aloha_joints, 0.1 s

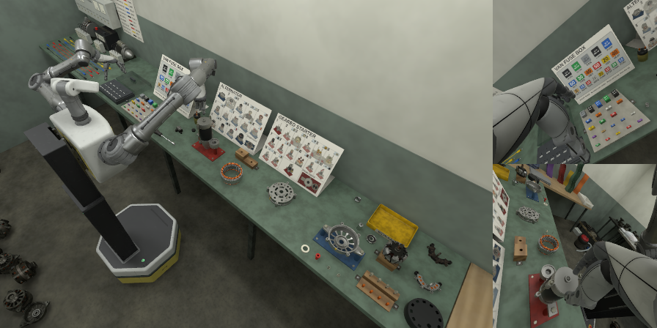R joints 118 41 -118 68 -55 112 -14, 599 -176 285, -1 0 -100, -67 -74 1, 24, tips 14 23 134, 17 78 135, 7 47 81, -11 43 71. L joints -10 85 44 138 87 -89 43, 432 457 305, 0 0 -100, -100 0 0, 104, tips 9 10 133, 25 -112 135, 6 -113 135, -11 -113 131. Torso joints 703. Base. Camera -165 -1180 1254, 49 43 -76, 68 -74 2
[-0.167, 1.489, 0.759, 2.408, 1.516, -1.554, 0.742, 1.00, 0.009, 0.010, 0.133, 0.025, -0.112, 0.135, 0.006, -0.113, 0.135, -0.011, -0.113, 0.131, 2.060, 0.713, -2.056, 1.194, -0.958, 1.958, -0.238, 0.23, 0.014, 0.023, 0.134, 0.017, 0.078, 0.135, 0.007, 0.047, 0.081, -0.011, 0.043, 0.071, 0.703, 0.000, 0.000, 0.000]

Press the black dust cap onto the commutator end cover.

[-0.168, 1.487, 0.760, 2.409, 1.514, -1.555, 0.742, 1.00, 0.009, 0.010, 0.133, 0.025, -0.112, 0.135, 0.006, -0.113, 0.135, -0.011, -0.113, 0.131, 2.077, 0.711, -2.045, 1.231, -1.037, 1.927, -0.355, 0.23, 0.014, 0.022, 0.134, 0.016, 0.079, 0.136, 0.007, 0.047, 0.081, -0.011, 0.043, 0.072, 0.703, 0.000, 0.000, 0.000]
